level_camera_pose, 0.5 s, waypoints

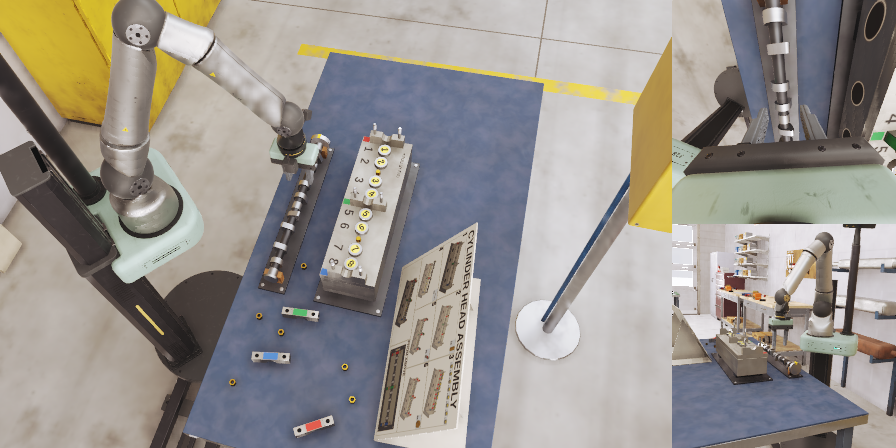R -183 1240 870, 0 100 -1, 96 -1 -27, 46. Base. Camera 1347, -6 86 51, 100 7 0
R454810468500600499596499473046 B500500500

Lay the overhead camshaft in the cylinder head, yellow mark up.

R454829469500600499596500473046
